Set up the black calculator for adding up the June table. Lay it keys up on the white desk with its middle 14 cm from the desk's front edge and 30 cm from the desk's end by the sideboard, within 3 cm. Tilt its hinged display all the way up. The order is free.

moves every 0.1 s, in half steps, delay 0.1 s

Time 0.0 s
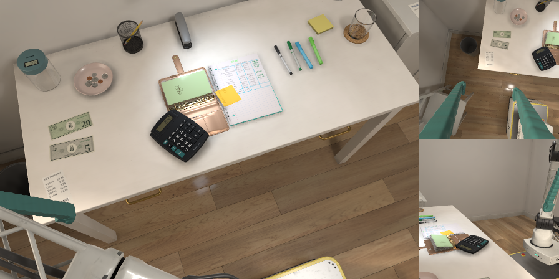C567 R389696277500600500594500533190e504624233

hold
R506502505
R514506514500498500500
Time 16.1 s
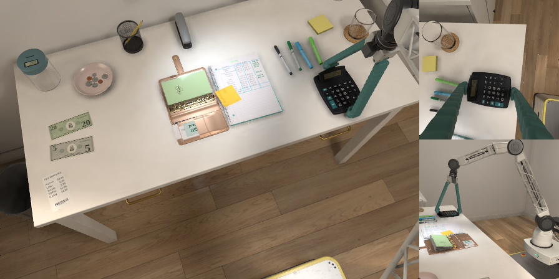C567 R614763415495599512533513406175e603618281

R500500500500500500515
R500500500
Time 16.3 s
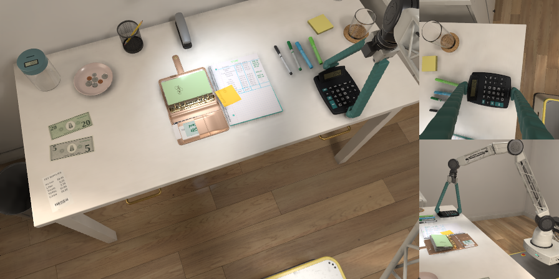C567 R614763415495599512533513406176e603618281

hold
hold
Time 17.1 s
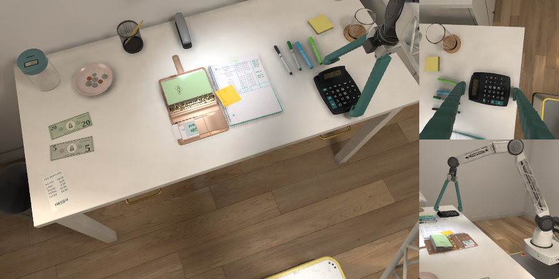C567 R614756415496599511533511406190e602617280

R503418469490500497500
R502424454490500497500
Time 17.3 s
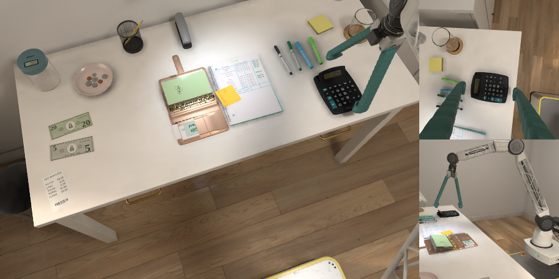C567 R614747413497600508533509406190e602616279

R503438447490500497500
R502452454490500497500
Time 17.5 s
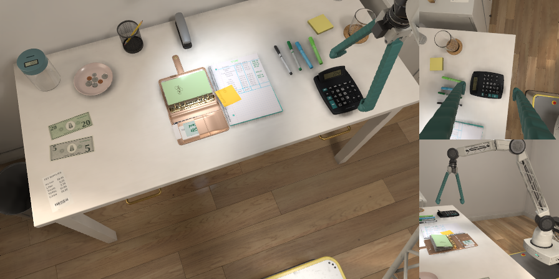C567 R614739408499600505533505406190e601615275

R502470470491500498500
R500484484
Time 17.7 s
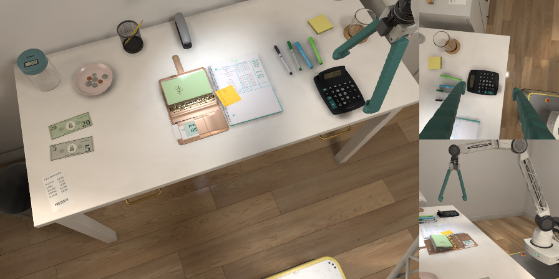C567 R614735403500600502533502406190e601614274

R501490493
hold
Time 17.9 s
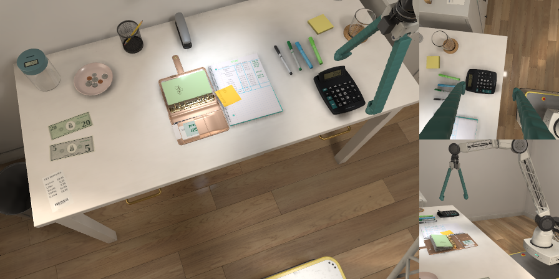C567 R614733402500600501533501406190e601614274

R500500500
hold
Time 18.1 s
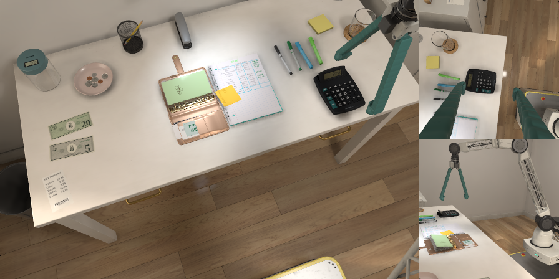C567 R615733402500600501533501406190e601614274

hold
hold
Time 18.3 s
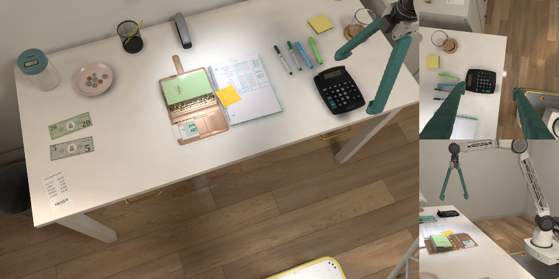C567 R615733402500600501533501406190e601614274

hold
hold
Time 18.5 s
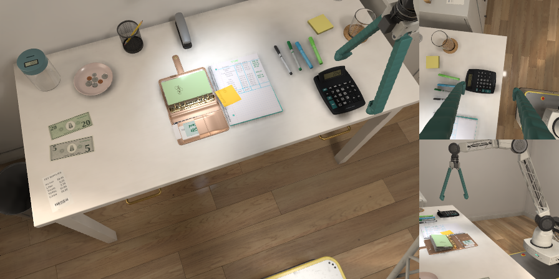C567 R615733402500600501533501406190e601614274

hold
hold
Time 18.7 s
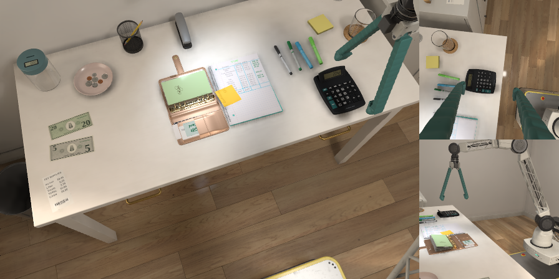C567 R615733402500600500533501406190e601614274

hold
hold
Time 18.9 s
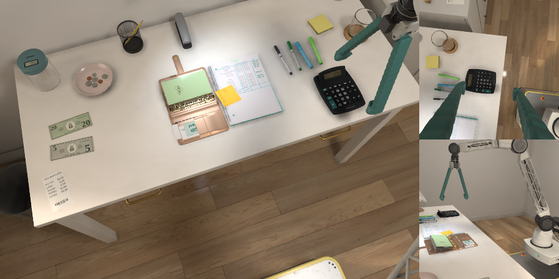C567 R614733402500600500533501406190e601614274

done
